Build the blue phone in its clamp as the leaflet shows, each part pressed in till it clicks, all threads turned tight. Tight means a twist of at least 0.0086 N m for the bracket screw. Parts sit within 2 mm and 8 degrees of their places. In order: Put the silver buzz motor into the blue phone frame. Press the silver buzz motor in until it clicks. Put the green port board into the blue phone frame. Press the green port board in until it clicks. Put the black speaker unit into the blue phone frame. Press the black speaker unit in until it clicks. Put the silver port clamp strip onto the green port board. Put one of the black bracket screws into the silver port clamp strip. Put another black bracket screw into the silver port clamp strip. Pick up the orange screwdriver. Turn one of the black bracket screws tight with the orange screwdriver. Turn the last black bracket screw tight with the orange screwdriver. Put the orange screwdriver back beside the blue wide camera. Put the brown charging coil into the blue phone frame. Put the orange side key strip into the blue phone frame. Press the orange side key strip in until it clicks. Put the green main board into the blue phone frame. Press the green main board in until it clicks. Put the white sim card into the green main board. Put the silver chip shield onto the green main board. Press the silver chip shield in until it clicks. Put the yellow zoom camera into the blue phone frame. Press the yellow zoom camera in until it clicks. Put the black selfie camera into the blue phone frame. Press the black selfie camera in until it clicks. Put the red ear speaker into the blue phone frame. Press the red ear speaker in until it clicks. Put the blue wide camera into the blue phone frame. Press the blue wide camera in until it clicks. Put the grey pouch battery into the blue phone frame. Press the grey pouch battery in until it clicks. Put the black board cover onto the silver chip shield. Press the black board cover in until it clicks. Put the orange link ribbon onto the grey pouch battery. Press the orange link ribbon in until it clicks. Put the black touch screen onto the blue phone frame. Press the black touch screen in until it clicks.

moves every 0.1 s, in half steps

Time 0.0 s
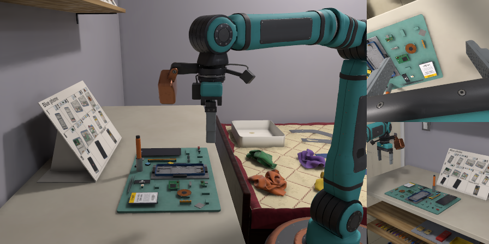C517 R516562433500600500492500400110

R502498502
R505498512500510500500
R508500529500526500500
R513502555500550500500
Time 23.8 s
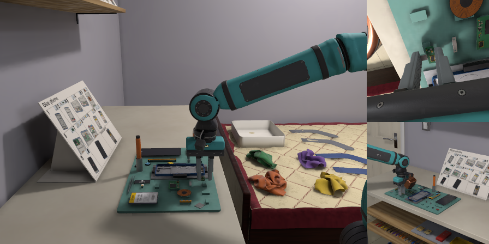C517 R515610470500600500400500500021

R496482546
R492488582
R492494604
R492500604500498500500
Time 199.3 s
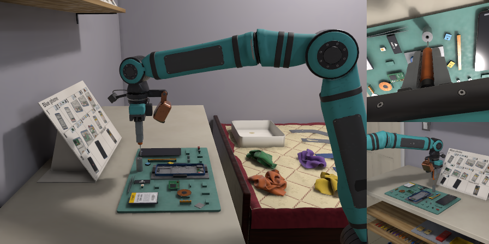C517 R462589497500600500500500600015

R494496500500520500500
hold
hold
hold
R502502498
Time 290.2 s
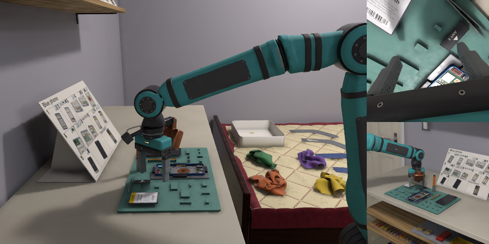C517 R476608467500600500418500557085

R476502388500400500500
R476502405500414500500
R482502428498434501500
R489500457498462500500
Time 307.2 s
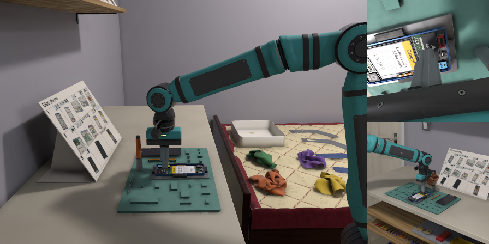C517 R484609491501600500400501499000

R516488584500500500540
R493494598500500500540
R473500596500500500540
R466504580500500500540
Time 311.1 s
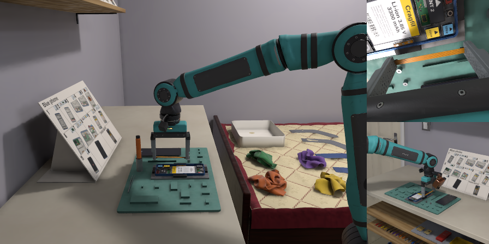C517 R490608504500600500400500499103

R563502433
R549502447
R528502468
hold
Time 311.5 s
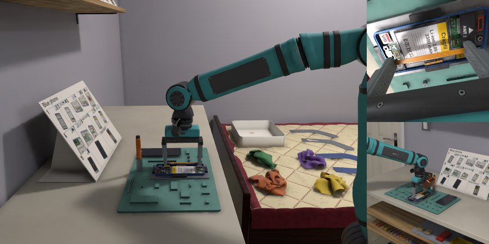C517 R498609494500600500400500498103

hold
hold
hold
R502506498
R502512498500502500500
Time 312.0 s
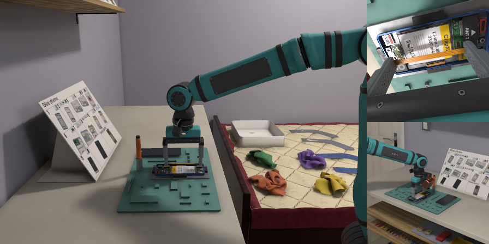C517 R499609493500600500400500498103

R502516498
R502512498
hold
R502502500500500500504
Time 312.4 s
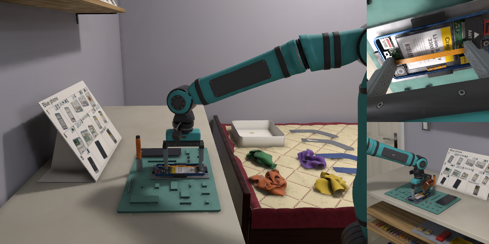C517 R499612493500600500400500499103

hold
R500498500
R500494498
R502492498
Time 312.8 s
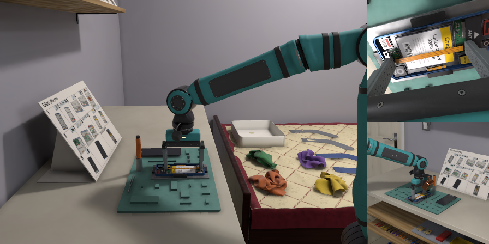C517 R499612493500600500400500499107

R502492498
hold
R502496500500500500479
hold
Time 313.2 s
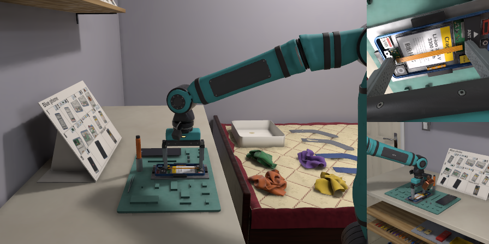C517 R499611493500600500400500499107

hold
hold
R500498498
R500502498
R500506498
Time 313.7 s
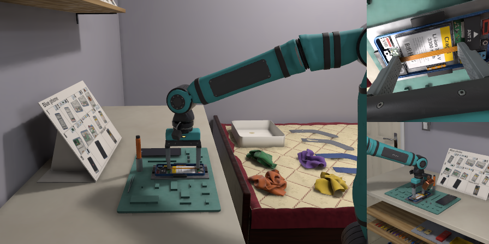C517 R499612493500600500400500499086

R502510500
R502510500
R502512500
R502516498
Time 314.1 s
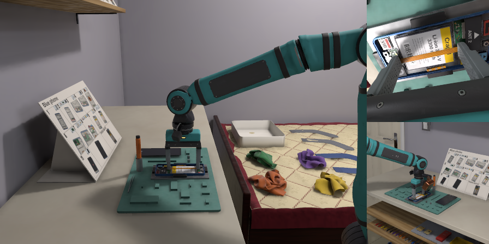C517 R499612493500600500400500499086

hold
hold
R502502500
R502490500
R502482500
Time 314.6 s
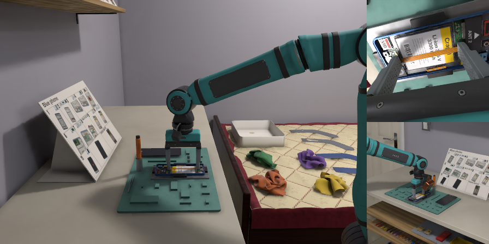C517 R499612493501600500400501499086

R502476502500502502500
R494478514500518502500
R484484532500536500496
R469490559500564500500
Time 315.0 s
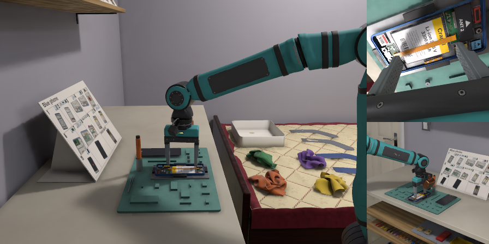C517 R497609497500600500401500513082

R458490578500584500500
R454490590500598500500
R451492592500602500500
R449496594502602499500
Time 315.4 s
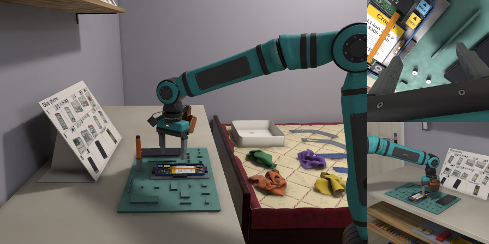C517 R489608512500600499424500565082

R450498594502602499500
R450500594500602500500
R452500591500600500500
R459502576502584501500
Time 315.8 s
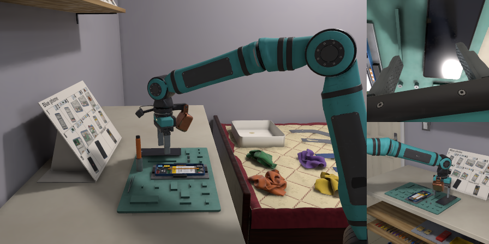C517 R481608527500600499469501595082

R468502559502564501500
R484500532502538500500
hold
R500496502
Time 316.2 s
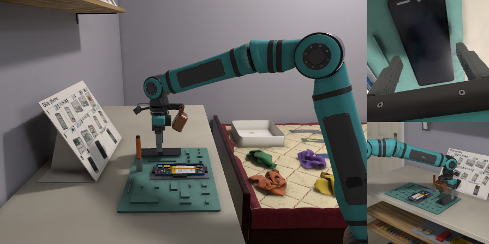C517 R477609535500600500499500600082

hold
hold
R502512498
R502524498
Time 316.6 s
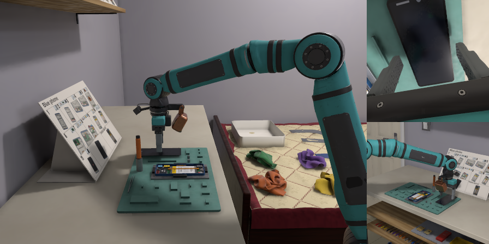C517 R477610535500600500498500600082

R502530498
R502524498
R502514498
hold
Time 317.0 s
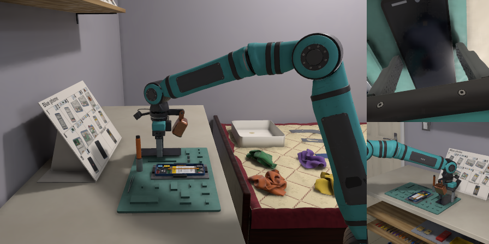C517 R477614535500600500498500600082

hold
hold
R502496498500502500491
hold
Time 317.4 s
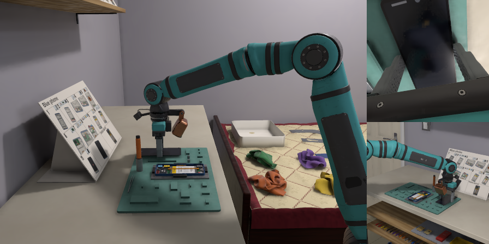C517 R477615535500600500499500600075

hold
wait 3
R502488498
R502478498
R502470498
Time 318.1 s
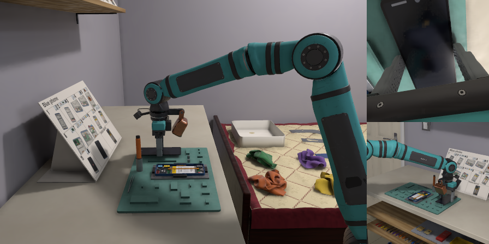C517 R477613535500600500499500600075

R502472496
R510478478
R520484456
R537486422
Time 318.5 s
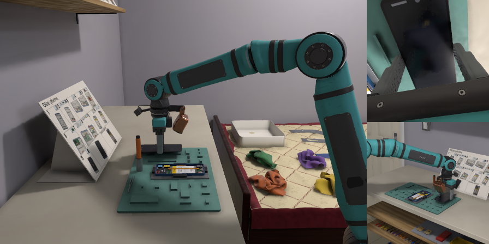C517 R478610532500600500499500600075

R549486398
R555490382
R557492378
R557498376
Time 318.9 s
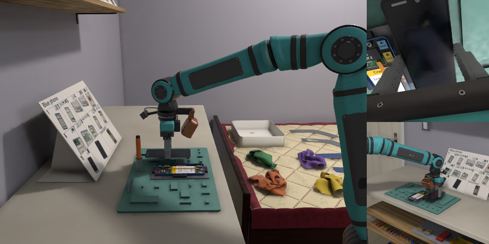C517 R485608516500600501499499600075

R557500380498498500500
R549502398
R539502422
R523502454
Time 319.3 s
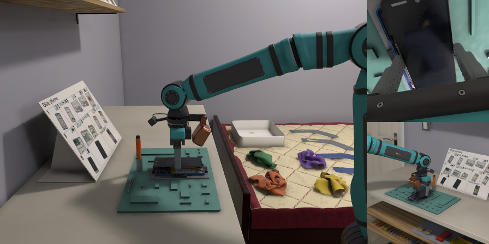C517 R494609496500600500499500600075

R510500478
hold
hold
hold
R502502500
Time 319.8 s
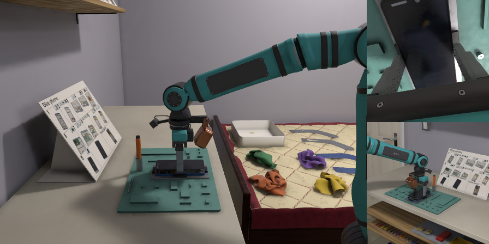C517 R496609492500600500499500600075

R502508500
R502512500500502500500
R502510498
hold
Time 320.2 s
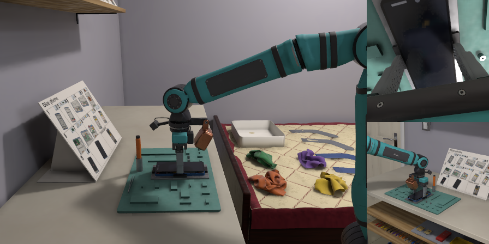C517 R496611492500600500499500600075

R500500498500500502504
hold
hold
R502494500
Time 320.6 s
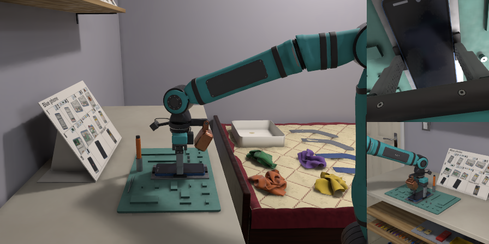C517 R496612492500600499499501600079

R502492500
R502490500
hold
hold
